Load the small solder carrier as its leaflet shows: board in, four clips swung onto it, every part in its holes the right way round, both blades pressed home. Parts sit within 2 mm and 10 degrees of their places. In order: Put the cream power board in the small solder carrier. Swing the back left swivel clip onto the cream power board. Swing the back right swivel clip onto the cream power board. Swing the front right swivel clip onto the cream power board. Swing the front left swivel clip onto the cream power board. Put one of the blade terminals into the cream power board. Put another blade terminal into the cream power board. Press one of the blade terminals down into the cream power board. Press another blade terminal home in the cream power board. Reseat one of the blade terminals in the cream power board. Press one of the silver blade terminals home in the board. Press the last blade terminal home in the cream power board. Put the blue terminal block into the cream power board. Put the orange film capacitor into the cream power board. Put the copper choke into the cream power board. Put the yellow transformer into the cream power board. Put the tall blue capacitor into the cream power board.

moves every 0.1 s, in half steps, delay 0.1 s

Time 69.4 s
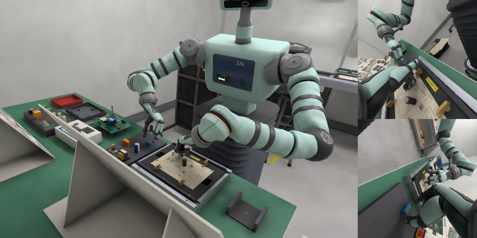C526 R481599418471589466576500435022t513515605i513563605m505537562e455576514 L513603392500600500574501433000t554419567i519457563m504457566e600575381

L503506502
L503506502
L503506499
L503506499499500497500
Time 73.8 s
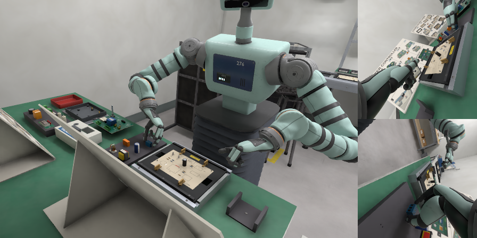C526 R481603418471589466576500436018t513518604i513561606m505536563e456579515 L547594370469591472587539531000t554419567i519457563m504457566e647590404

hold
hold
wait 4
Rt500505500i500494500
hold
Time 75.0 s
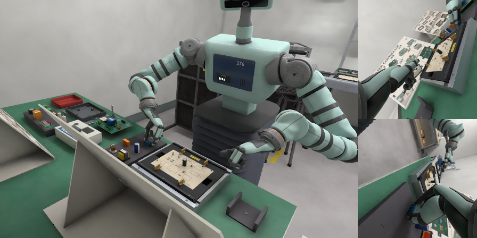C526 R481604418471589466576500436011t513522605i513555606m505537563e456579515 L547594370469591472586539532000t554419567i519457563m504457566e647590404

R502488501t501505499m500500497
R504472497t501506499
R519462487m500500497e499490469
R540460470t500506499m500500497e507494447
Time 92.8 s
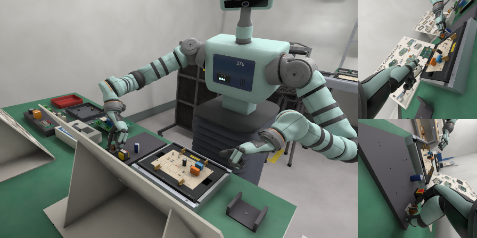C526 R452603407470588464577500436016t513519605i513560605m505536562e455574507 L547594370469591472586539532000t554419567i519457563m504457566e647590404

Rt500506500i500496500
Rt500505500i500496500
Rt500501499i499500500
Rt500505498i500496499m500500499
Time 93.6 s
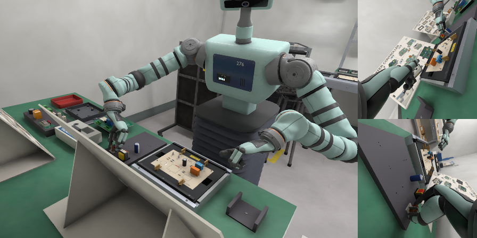C526 R452602406470588464577500436009t512524604i513556605m506537559e454573507 L547594370469591472586539532000t554419567i519457563m504457566e647590404

R522454489
R541452480m500500498
R563458469e510492458
R577470461
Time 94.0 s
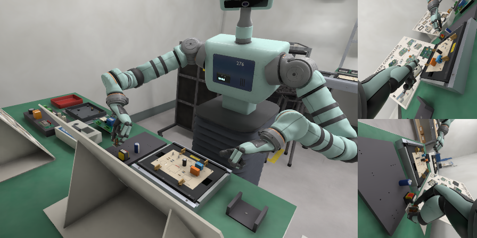C526 R459593403470588464577500436009t512524605i513556605m506537556e454569501 L547594370469591472586539532000t554419567i519457563m504457566e647590404

R584478457
R585484458
R585490458
R586494457
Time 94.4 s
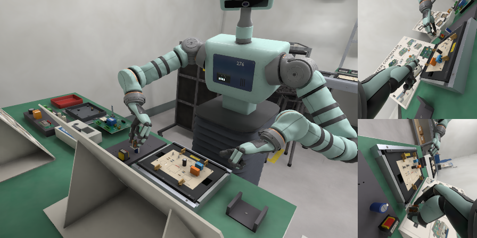C526 R477589393470588464576500436009t512524605i513556605m506537556e460569489 L547594369469591472586539532000t554419567i519457563m504457566e647590404

R586498457
R585502458
R584504460
R583506459
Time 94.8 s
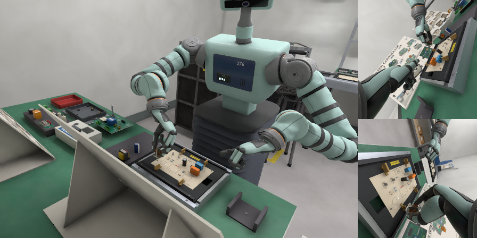C526 R496590382470588464576500436009t513524605i513556605m506537556e469568476 L547594369469591472586539532000t554419567i519457563m504457566e647590404

R572510465
R560514472
R540516481
R523516492
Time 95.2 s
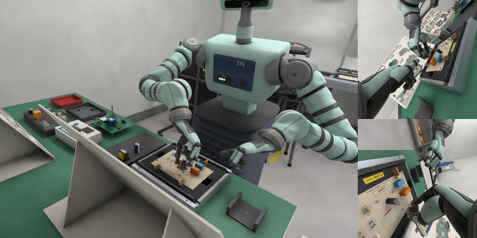C526 R512593374470588464577500436009t513524605i513556605m506537556e478569468 L547594369469591472586539532000t554419567i519457563m504457566e647590404

R510510499
hold
hold
hold
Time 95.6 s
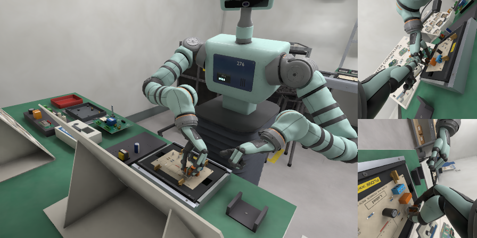C526 R514595373470588464577500436009t513524605i513556605m506537556e479570467 L547594369469591472586539532000t554419567i519457563m504457566e647590404

hold
hold
hold
R498496503
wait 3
R500500504499500497500
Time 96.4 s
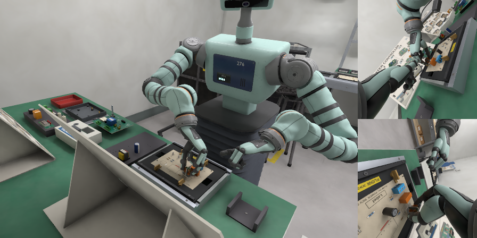C526 R513595373470588464577500436009t513524605i513556605m506537556e479570468 L547594369469591472586539532000t554419567i519457563m504457566e647590404

R499502506496500495500
R500502504
R501502503
R501500503
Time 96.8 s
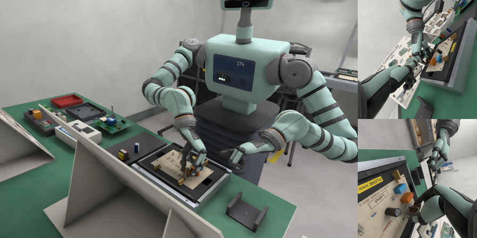C526 R513597373472588462577497436009t513524605i513556605m506537556e479571469 L547594370469591472586539532000t554419567i519457563m504457566e647590404

R501500503
R498502503
R498502503
hold
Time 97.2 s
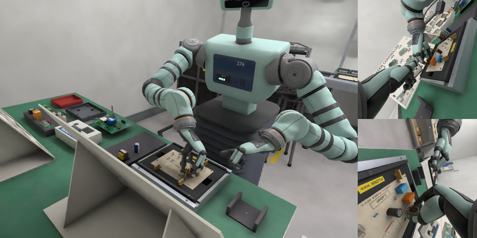C526 R513598373472588462577497436009t513525605i513556605m506537556e479572469 L547594369469591472586539532000t554419567i519457563m504457566e647590404

hold
hold
R501498503t500502499i500497499
Rt500501500i500499500
Rt500499500i500501500
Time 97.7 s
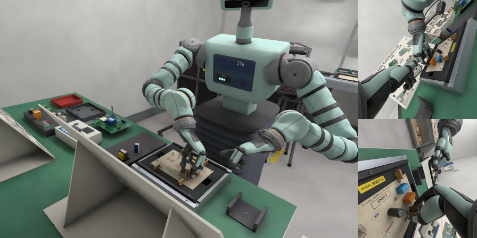C526 R513598373472588462577497436010t512524605i513557605m506537556e479572469 L547594369469591472586539532000t554419567i519457563m504457566e647590404

Rt500499500i500502500
R501494503t500498500i500503500
R499488502t500497500i500503500
R498474503t500491500i500508500m500500502
R492464507t500489500i500508500m500500504
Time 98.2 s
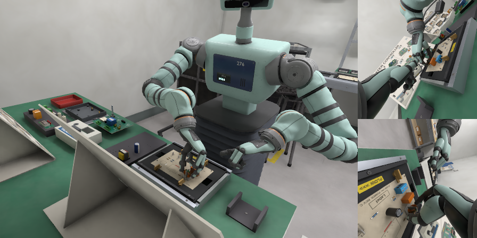C526 R513595373471588462577497436017t512520605i513562606m506537556e478570469 L547594369469591472586539532000t554419567i519457563m504457566e647590404

R469466519m500500505
R441472531e464498528
R420482540m500500503
R408490545502500501500
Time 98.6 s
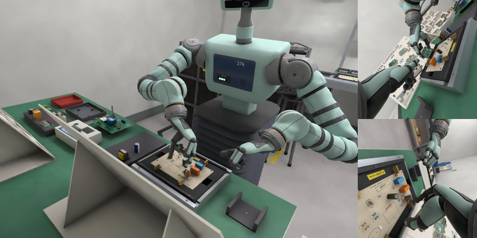C526 R501590379472588462577497436028t512511605i513568605m506536561e470569475 L547594369469591472586539532000t554419567i519457563m504457566e647590404

R406496546
R406500546502500501500
R407504547
R408506545502500501500
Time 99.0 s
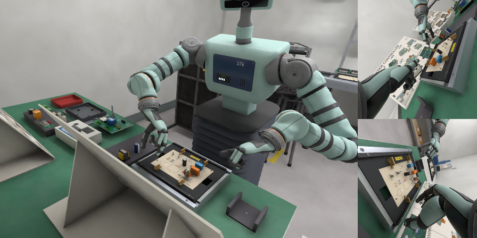C526 R481590389471588463577498436028t512511605i513568605m506536562e460569488 L547594369469591472586539532000t554419567i519457563m504457566e647590404

R417510541
R430514534502500501500
R450516524
R471516516501500503500
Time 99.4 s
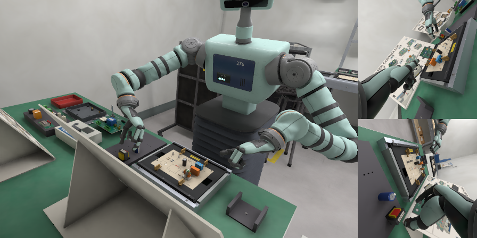C526 R465594396471588464577499436028t512511605i513568605m506536562e456570496 L547594370469591472586539532000t554419567i519457563m504457566e647590404

R486508508
hold
hold
hold
hold
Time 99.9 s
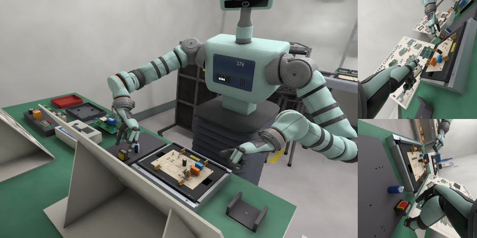C526 R463595397470588464577500436028t512511605i513568605m506536562e456570498 L547594370469591472586539532000t554419567i519457563m504457566e647590404

hold
R503498502
hold
R502496501
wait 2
R501508503t500502500i500498500
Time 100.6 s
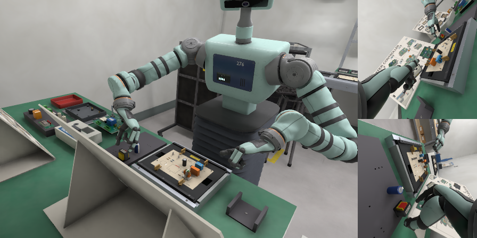C526 R464595397470588464577500436028t512511605i513568605m506536562e456570497 L547594370469591472586539532000t554419567i519457563m504457566e647590404

R500518504t501505500i501495500m500500499
R500520504t500502500i500498500m499500500
R501516503
R502510501t500499500
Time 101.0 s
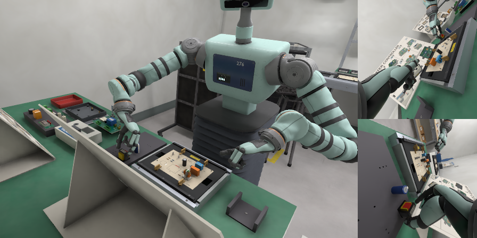C526 R464599397470588464577500436024t513514605i513565606m505536562e457572498 L547594370469591472586539532000t554419567i519457563m504457566e647590404

R501504503
hold
hold
hold
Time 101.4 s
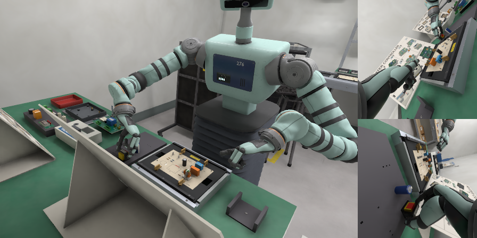C526 R464601397470588464577500436025t512513605i513565605m505536562e457573498 L547594370469591472586539532000t554419567i519457563m504457566e647590404

Rt500505500i500495500
hold
Rt500505500i500495500
Rt500505500i500494500
Rt500505500i500494500
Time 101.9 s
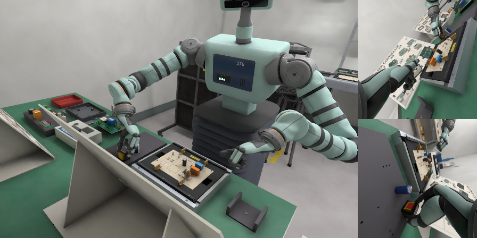C526 R464601397470588464577500436017t513518605i513560606m505536562e457573498 L547594370469591472586539532000t554419567i519457563m504457566e647590404

Rt500502499i500497499
Rt501505498i501494498m501500498
Rm501500497
R504488500t500507499i500494499
R508472498i500494499m500500497
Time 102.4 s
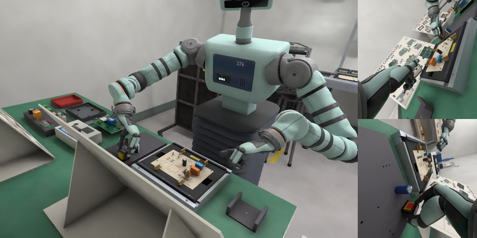C526 R464601397470588464577500436017t513518604i513559605m506536560e457573498 L547594370469591472586539532000t554419567i519457563m504457566e647590404

R525462493e504490481
R552460485
R574462475m500500498 L501498503
R588468469
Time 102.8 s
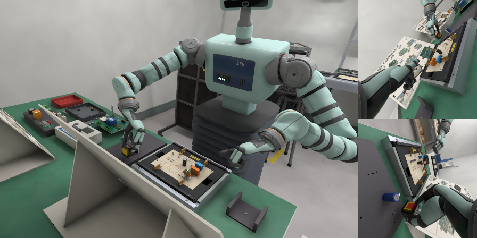C526 R472593394470588464577500436016t513519604i512559605m505536558e459570492 L547594370469591472586539532000t554419567i519457563m504457566e647590405

R596474469
R596482469
R592490471
R584500474
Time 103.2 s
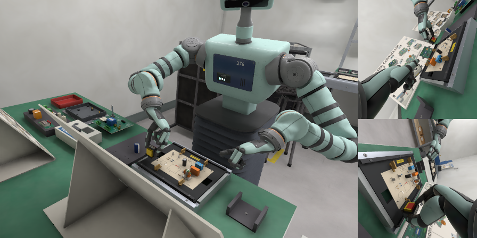C526 R492589386469588464577501436016t513519604i512559605m506536556e465568480 L547594370469591472586539532000t554419567i519457563m504457566e647590405

R561512481
R535520490
R515518497
R503508502
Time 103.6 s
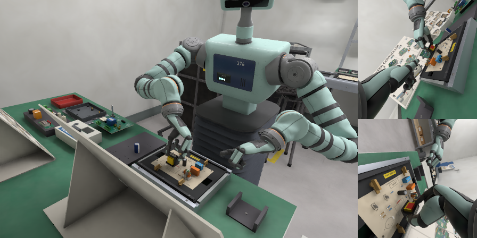C526 R504593382470588464577500436016t513519604i512559605m506536556e470571476 L547594370469591472586539532000t554419567i519457563m504457566e647590405

hold
hold
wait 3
R498496503
hold
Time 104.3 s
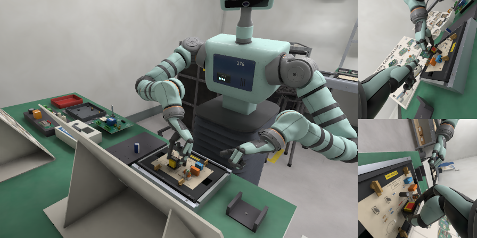C526 R504594382470588464577500436016t513519604i512559605m506536556e470571476 L547594370469591472586539532000t554419567i519457563m504457566e647590405

hold
hold
R503500504
R503502504499500502500
R503502504
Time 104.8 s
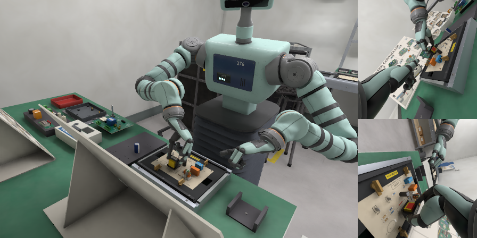C526 R504594382469588464577500436016t513519604i512559605m506536556e471571476 L547594370469591472586539532000t554419567i519457563m504457566e647590405

R501502503
R500500504
R500500504
R501502503
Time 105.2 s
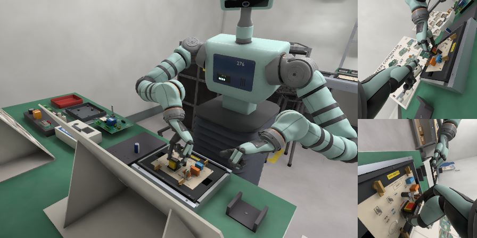C526 R504595382469588464577501436016t513519604i512559605m506536556e471572477 L547594370469591472586539532000t554419567i519457563m504457566e647590405

R501502503
hold
hold
hold
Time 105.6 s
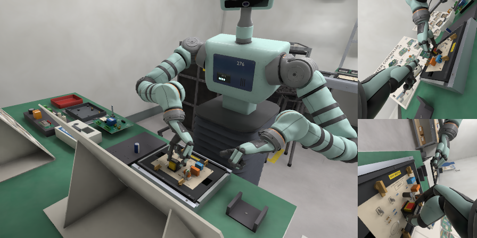C526 R504596382469588464577501436016t513519604i512559605m506536556e471572477 L547594370469591472586539532000t554419567i519457563m504457566e647590405

R499498502t500503500i501497500
R499500502t499500500i500499500
R501498503t500499500i500501500
R500496504t500498500i500502500
R498494503t501498500i500502500
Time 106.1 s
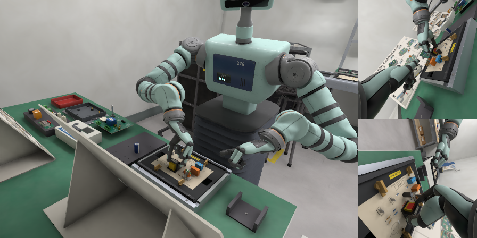C526 R504596382469588464577501436019t512517605i512561605m506536556e471572477 L547594370469591472586539532000t554419567i519457563m504457566e647590405

R499490502t500497500i500503500
R497476505t500497500i500503500
R491466511500498500500i500503500m500500503
R472468526500490500500m500500504
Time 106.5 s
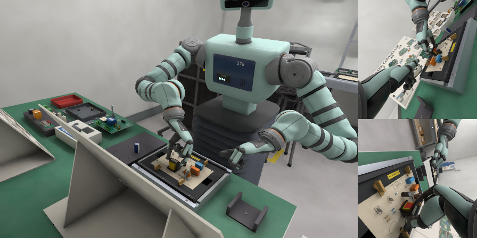C526 R504593383469588464577501436023t512514605i512564606m506536556e469570477 L547594370469591472586539532000t554419567i519457563m504457566e647590405

R449476542500482500500m500500505e463496537
R433486554501478498500e459500553
R423494560501478498500e457500561
R421500563503478499500e462500564
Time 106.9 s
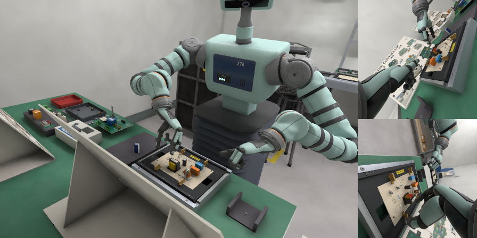C526 R492589392474588460585500447024t512514605i512565606m505536561e460569488 L547594370469591472586539532000t554419567i519457563m504457566e647590405

R424506563503476499500m500500501
R430510555501478498500
R442514546501478498500
R459518532503478499500
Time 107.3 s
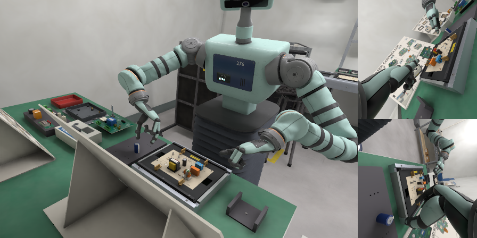C526 R477591404482588456593500463024t512514605i512565606m505536562e455570501 L547594370469591472586539532000t554419567i519457563m504457566e647590405

R475518520503480499500
R489510512500488500500
R497502505
hold
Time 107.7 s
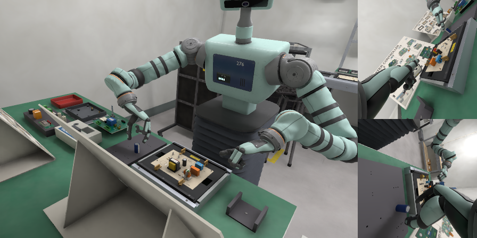C526 R472594408488589455597500474024t512514605i512565606m505536562e455570502 L547594370469591472586539532000t554419567i519457563m504457566e647590405

hold
hold
hold
R502498501
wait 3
R501506503t500505500i500494500
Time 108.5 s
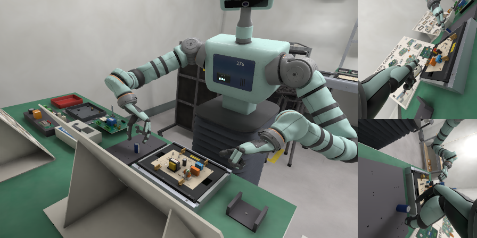C526 R472595408488589455597500474024t512514605i512565606m505536562e455570502 L547594370469591472586539532000t554419567i519457563m504457566e647590405

R501516503502498501500
R501518503t500505500i500494500
R499516502500500500500t501504499i501496499
R499510502t501509498i501491498m500500498
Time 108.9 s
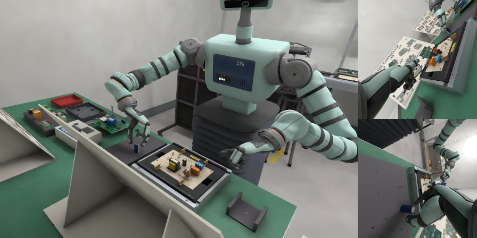C526 R472599408488589456597500475015t513519604i513558605m506536562e456572502 L547594370469591472586539532000t554419567i519457563m504457566e647590405

R502504501t500501500i499500500m500501500
Ri500502501
R501498503i500504501m500500501
hold
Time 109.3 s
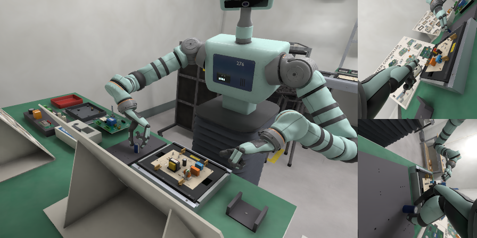C526 R472600408488589456597500474014t513521604i513558606m506537562e456573502 L547594370469591472586539532000t554419567i519457563m504457566e647590405

hold
Rt500503500i500497500
Rt500506500i500495500
Ri500494500
Rt500504500i500494500
Rt500504500i500494500
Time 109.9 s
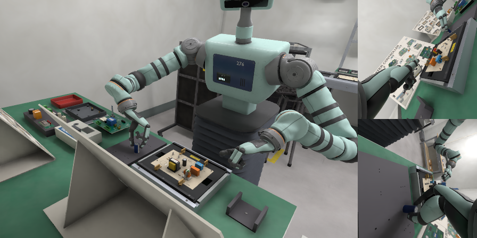C526 R472600408488589456597500474007t513525605i513554606m506536562e456573502 L547594370469591472586539532000t554419567i519457563m504457566e647590405

Rt500503499i500496499
R502494501t501506498i501495498m500500497
R505482498
R511468492t500508498i501492498
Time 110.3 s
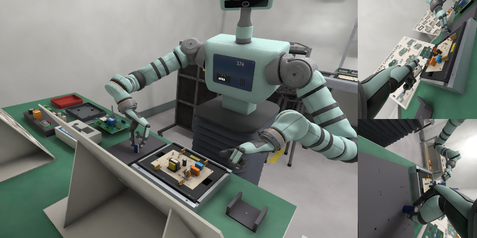C526 R472599408488589456597500474006t513526604i513552606m506537561e456572502 L547594370469591472586539532000t554419567i519457563m504457566e647590405

R528464479m500500497
R550468464
R564474451
R570478445m500500498
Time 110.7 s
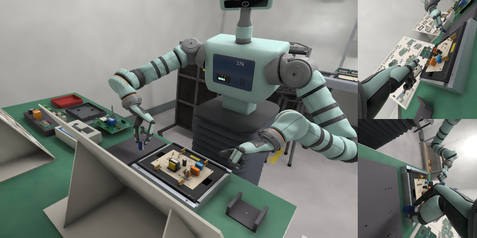C526 R480593401488589456597500474006t512526604i513552606m506537558e458569492 L547594370469591472586539532000t554419567i519457563m504457566e647590405

R567486450
R558492457
R541502472
R524512486
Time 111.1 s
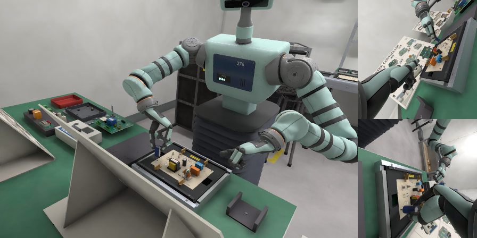C526 R494591390488589456597500475006t512526604i513552606m506537556e464568482 L547594370469591472586539532000t554419567i519457563m504457566e647590405

R510508494
hold
R500496504498500499500
hold
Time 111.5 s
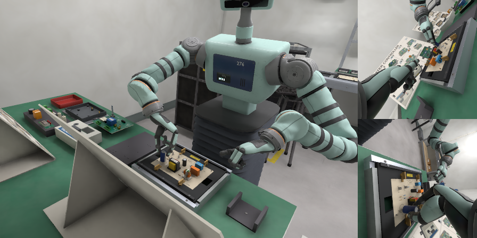C526 R496593388488589456597500474006t512526604i513552606m506537556e465569481 L547594370469591472586539532000t554419567i519457563m504457566e647590405

R499498502
R499500502499498497500
R500502504498496495500
R502502505497496496500
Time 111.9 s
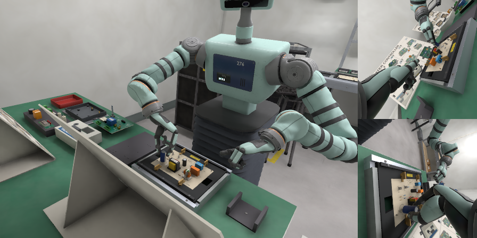C526 R495593388490589455597499476006t512526604i513552606m506537556e465569481 L547594370469591472586539532000t554419567i519457563m504457566e647590405

R500502504
hold
R501500503
R501502503
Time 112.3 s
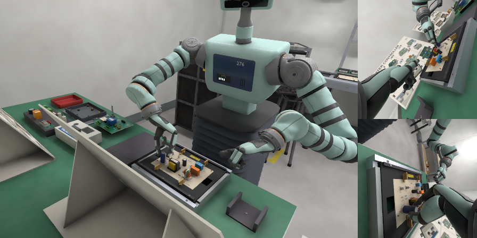C526 R496594389492588454597497477006t512526604i513552606m506537556e465570482 L547594370469591472586539532000t554419567i519457563m504457566e647590405

R501502503
R501500503
hold
hold
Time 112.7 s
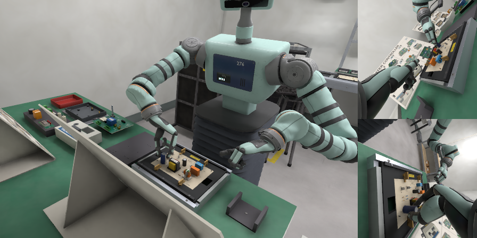C526 R496595389492589454597497477006t512526604i513552606m506537556e465571482 L547594370469591472586539532000t554419567i519457563m504457566e647590405

R501498503t501505499i501494498 L501498503i500497505m500497505
Rt500502500i500498500 Li500493514m500492515
Rt500499500i500501500 Li500485521m500482522
Rt500499500i500501500 L499494502i501479519m500477520
R499494502t500498500i500502500
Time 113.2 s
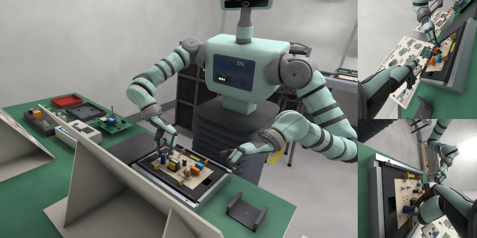C526 R496595389492589454597497477008t512524605i513553606m506537556e465571482 L547594370469591472586539532000t554419567i519447581m504445585e647590404

R499490502t500498500i500503500 L501492503i500489504m500489505
R500484504t500495500i500507500m500500501 L501484503
R500476504t501493500i500508500m500500502 L501474503i500498500
R498464503t501495500m500501503 L501462503
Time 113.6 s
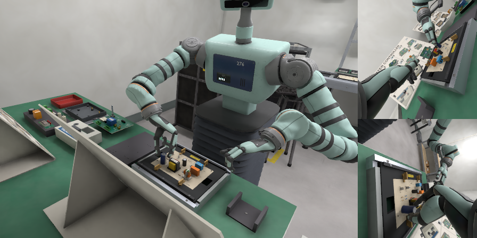C526 R496593389492589454597497477014t512521605i513558606m506537557e465569481 L547592369469591472586539532000t554419567i519433588m504430593e647589403

R493452508i500502499m500500505 L503454499
R480442519 L510442494
R465434531 L519434487
R450438543501500498500 L526436482
